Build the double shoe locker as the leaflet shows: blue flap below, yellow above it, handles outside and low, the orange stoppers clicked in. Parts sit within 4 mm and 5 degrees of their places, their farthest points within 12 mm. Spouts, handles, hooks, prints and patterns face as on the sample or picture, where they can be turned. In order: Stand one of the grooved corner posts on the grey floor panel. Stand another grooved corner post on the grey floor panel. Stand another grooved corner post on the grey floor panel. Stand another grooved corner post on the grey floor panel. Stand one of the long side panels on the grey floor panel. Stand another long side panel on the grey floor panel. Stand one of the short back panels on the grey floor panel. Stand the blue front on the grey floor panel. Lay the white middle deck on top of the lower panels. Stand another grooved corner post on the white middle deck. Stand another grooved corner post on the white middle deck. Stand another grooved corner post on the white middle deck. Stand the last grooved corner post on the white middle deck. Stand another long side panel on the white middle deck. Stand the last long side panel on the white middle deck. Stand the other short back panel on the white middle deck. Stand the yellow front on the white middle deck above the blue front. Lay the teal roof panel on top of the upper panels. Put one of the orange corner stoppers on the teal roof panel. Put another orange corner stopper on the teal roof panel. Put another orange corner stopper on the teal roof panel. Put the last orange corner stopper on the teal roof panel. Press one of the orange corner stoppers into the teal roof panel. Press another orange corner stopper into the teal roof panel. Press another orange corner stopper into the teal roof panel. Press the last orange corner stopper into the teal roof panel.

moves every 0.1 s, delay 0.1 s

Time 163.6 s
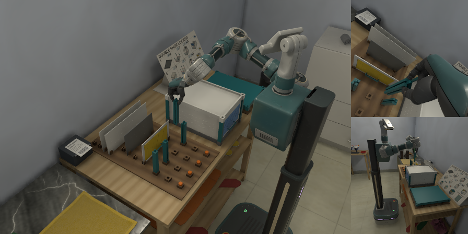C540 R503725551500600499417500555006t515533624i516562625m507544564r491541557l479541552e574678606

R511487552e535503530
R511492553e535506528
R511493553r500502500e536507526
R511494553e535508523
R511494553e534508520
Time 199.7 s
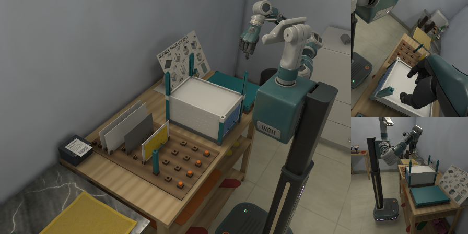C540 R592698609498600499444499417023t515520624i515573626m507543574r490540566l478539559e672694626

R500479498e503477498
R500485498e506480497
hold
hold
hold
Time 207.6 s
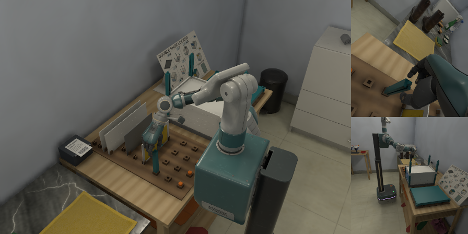C540 R478768510499600500443499418023t515520624i515573626m507543574r490540566l478539559e569703539

R501499499
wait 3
Rt500505500i499495500
hold
Ri500494500
Rt500504500i500494500
Rt500504500i500494500
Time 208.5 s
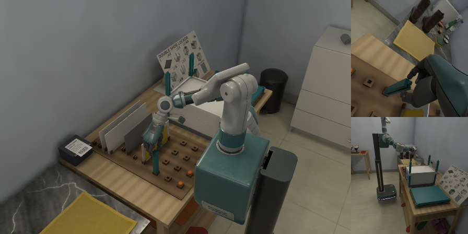C540 R478768510499600500443499418016t515525624i515569626m507543574r490540566l478539559e569703539

Rt500504500i500494500
Rt500504500i501494500
Rt500504500i501494500
Rt501500500i500498500
Rt501505499i501493498m500500499r500500499
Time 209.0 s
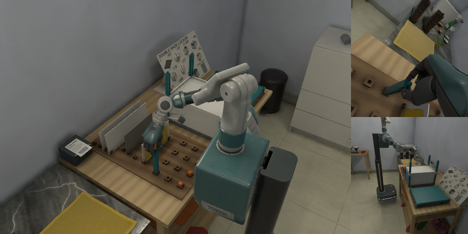C540 R478768510499600500443499418008t515529625i516561626m507543574r490540566l478539559e569703539

Rt501511497i502488496m500500497r500500497l501500497
Rt501515495i502486494
R501495499i502487495m500500497r500500497
R501487499t501516495i502486495m500500497r500500497l501500498
R503477500m500500497l501500498
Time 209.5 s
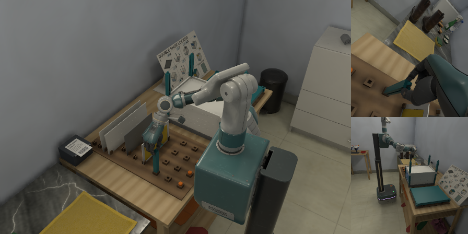C540 R478768510499600500443499418007t515530624i516559625m507543572r490540563l479539557e569703539

R509469503t501515496m500500497r500500497l500500498
R520467510m500500497r500500497l500500498
R532469518
R542473524m500500497r500501497l500501498
R545475526
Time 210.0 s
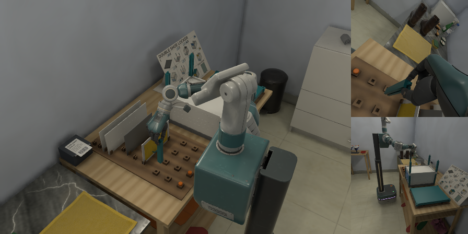C540 R485754515499600500443499418007t515530624i516560625m507544567r491540559l479539554e578696539

R545475526i503485495m500500497l500501498
R544475525m500501498r499501499l500501499
R544475525
R545475525e532484483
R545475526m500501499r500502499l500501499e528486482
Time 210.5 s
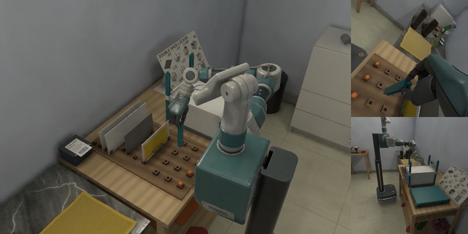C540 R508741529498600500443499418007t515530624i517560626m507544564r490541557l478541551e598683532

R544475526
R545476526
R544475525500500499500
R544475525
R544475526
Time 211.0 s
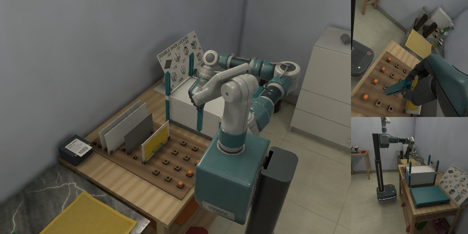C540 R531728543499600500443499418007t515530624i517560626m507545563r490543556l478542551e612676522

R544475526
R544475525t502515496
R539482523
R533493519
R522504513
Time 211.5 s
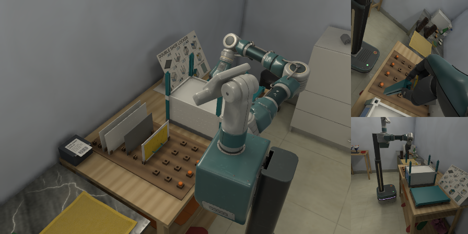C540 R553717557499600500443499418007t515530624i517560626m507545563r490543556l478542551e617673517

R510511506
R502511501
Rt503515496i501485495
hold
hold
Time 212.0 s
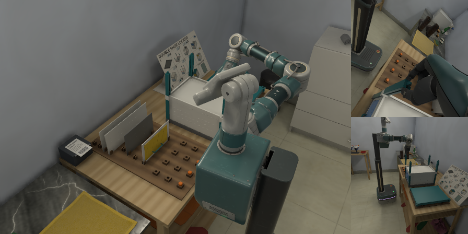C540 R559720561499600500444500417007t515531624i516560626m507545563r490543556l478542551e617673517

hold
hold
R499500498
R498500498
hold
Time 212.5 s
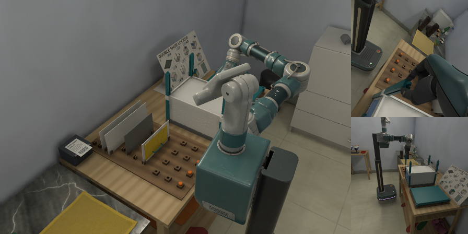C540 R559720561500600500443500417007t517531624i515560626m507545563r490543556l478542551e617673517

hold
hold
R499501500500498500500
R498503501500496500500
R498505501
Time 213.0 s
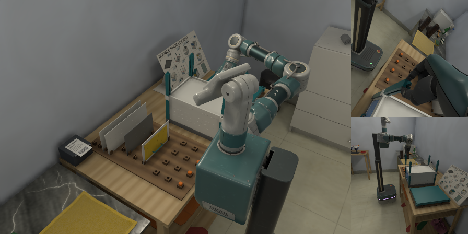C540 R559721561499600500445500417007t517531624i515560626m507545563r490543556l478542551e617673517

R499505500t501514496
R500504499
R500504498
R500506498
R500506499
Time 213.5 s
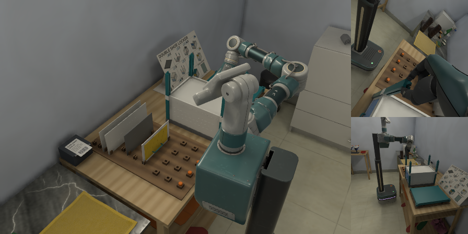C540 R558723561499600500446500416007t516531624i515560626m507545563r490543556l478542551e616674518

R500504499
Rt500514496
hold
hold
R500505500499500500500t501524491i505474489m500499501r500500501l500499501
R500508500t503537482i508463479
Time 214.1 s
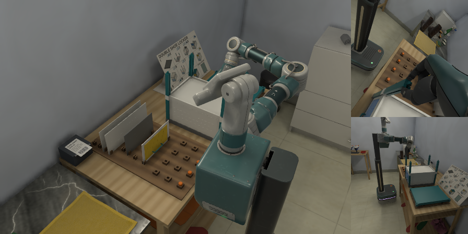C540 R559724561499600500446500416007t516531624i515560626m507545563r490543556l478542551e616674518

R501510500500501500500t504540479i509460475
R501512501i509459475l501500500
R501513501500500500500m500501500r499500499
R500514501t505538480
hold
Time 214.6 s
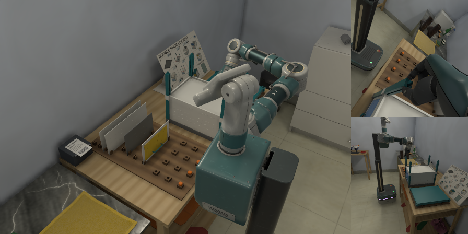C540 R559727562498600500446499416005t515534623i515561626m507545563r490543557l478541551e616674518

hold
R499506500
R499502499500501499500
R499502499500506499500
R500503499500511500500
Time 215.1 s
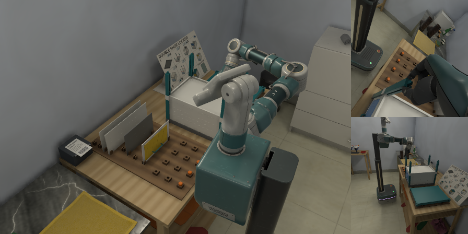C540 R559727562498600499445498417005t515534623i515561626m507545563r489543556l478541551e616674518

R500503499500509500500
hold
hold
R499501499t506530487i507466484
R499500499t502511497i502488496
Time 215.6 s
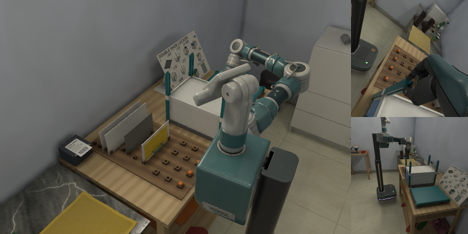C540 R559726562498600499437498422005t513534623i516561626m507545563r489543556l478541551e618673516

Rt500499500i500501500
Ri500502500
Rt500499500i500502500
Rt500498500i500502500
Rt501495500i500505500m500500502r500499501l500499501
Rt501488500i499510499r500499504l501498503
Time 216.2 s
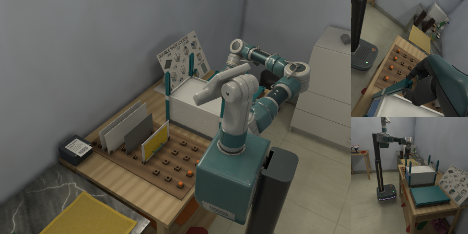C540 R559727562498600499437498422009t513531624i516565626m507545563r489543556l478541551e618673516

Rt502490500i500508499m499500506l500498505
R500498499t501494501m499500506r500499507
R500494498500498500500i500501500m499500506l500500502
R499489498500496500500m500499505r500499505l501500502
R498485498501494500500m500500502r500500502
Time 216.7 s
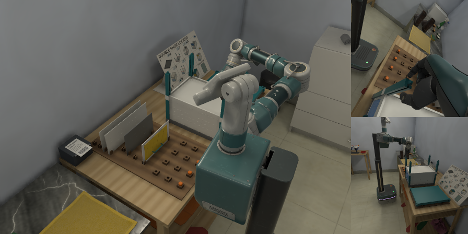C540 R559726562498600499438498422024t514520624i515574625m506545570r490541563l478539556e618673516

R499483498501493499500m500500501r500500502l501500502
R499486498500494499500m500499501
R499490498m500499501l500500502
R499495499500498500500
Rm500500501
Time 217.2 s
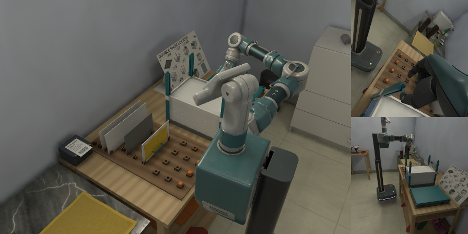C540 R559719561499600499445499416023t514520625i515574625m506544573r490541566l479539558e616673518

hold
R500500498
hold
Rt500496500i500505501m500500504
Rt500487501i502515502m499504521
Rt500476500i506525500m498526543
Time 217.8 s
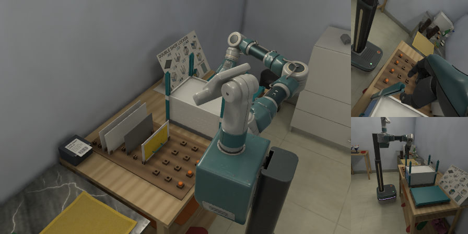C540 R559719561499600500446499416026t514519625i515576626m506543576r490541566l478539559e616673518

Rt501472498i506524498m499552545
Rt501479497i506518497m501553529
Ri504509498m502540509
Rt500496499m502519500
hold
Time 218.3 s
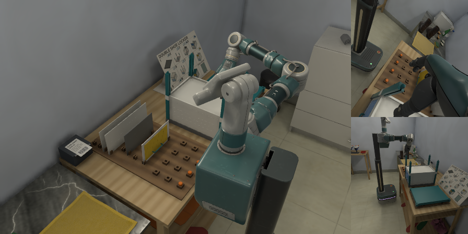C540 R559719561499600500446499416096t515488623i523606624m506601626r490541566l478539559e616673518

hold
Rm500501500
hold
R499497499t500510501i500492501m500495500
R495489499500502500500t500515501i500487501m500489500
R487486500500505500500t500516501i500485501m500487500
R472495502500510500500t500514500i500488500m500487500
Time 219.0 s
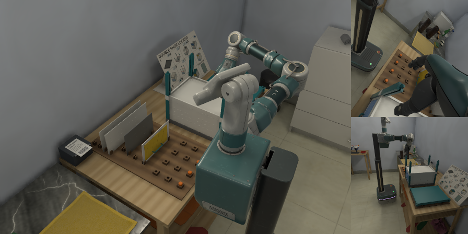C540 R558717561499600500445499416089t515496624i524598625m507601625r490541566l478539559e616673518

R458508504500515501500t500514500i500488500m500488500
R450517505500518501500t500513500i500488500m500488500
R448520505500518501500t500512500i500488500m500488500
R448520505500519501500t500509500i500489500m500488500
R448520505500519502500t500502500i500495500m500490500
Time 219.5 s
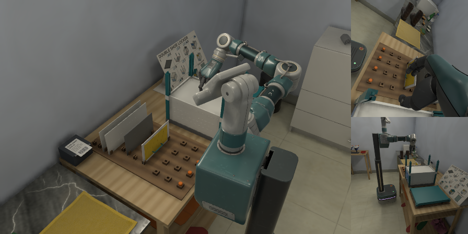C540 R538721564498600499426498433049t515517624i524579625m507582625r490541566l478539559e610676524

R448520505500519502500t500501500i500496500m500495500
R448520506501519502500t500499500i500499500m499500500
R448520506501519501500t501512498i499493499m500496499r500500498l501500499
R448520505501519501500t500501500i500499500m500498500r500499500l501500500
R448520505500519502500t500507499i500496499m500496499r500500499
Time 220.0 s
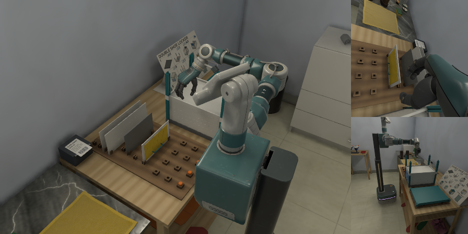C540 R511731567496600500408496461035t515522624i524571625m506573625r490541566l478539559e600682531

R448520505501519502500t499496501i500503500m500501500r500500501
R448520505501519502500m500501501
R448520505501520501500i500503501
R448520505500520501500e465515510
R448519506501519501500e460516509
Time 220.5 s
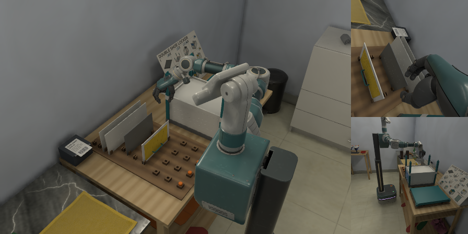C540 R485742570494600500400494493034t515523624i523571625m506572625r490540566l479539559e585691537

R448518506501519502500e459516507
R449520505501519502500e456517505
R449520506501520502500
R449520505501519501500
R449519505501519501500
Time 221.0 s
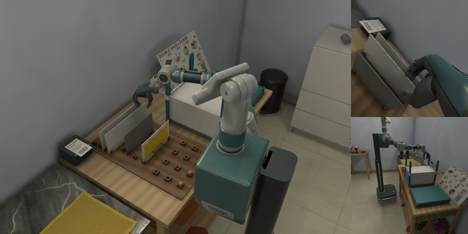C540 R458752574493600502404492526034t515522624i524572626m506572626r490540566l479539559e563699541

R452518505501518501500
R458516505501516501500
R467514504501513501500
R480512502501508501500
R492510500501504500500
